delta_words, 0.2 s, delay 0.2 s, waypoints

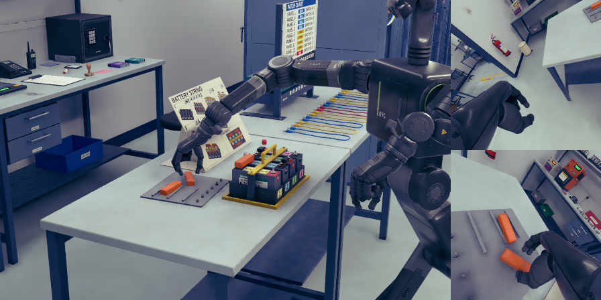R -123 748 2035, 0 100 0, -99 0 -17, 41, tips 15 19 124, 23 75 125, 7 76 125, -10 40 66, -21 39 59. L 336 591 1376, 0 100 0, 99 0 16, 6, tips 16 -32 124, 16 -62 126, 6 -43 74, -10 -40 66, -22 -39 59. Base. Camera 792, 0 31 95, 100 0 0

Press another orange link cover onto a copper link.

R down 22 tipaway 0 close 1t500500500i500501500m500500500r500499500l500500500 L right 0 tipaway 0 close 1t500500500i500500500m500500500r500500500l500500499 B500500500
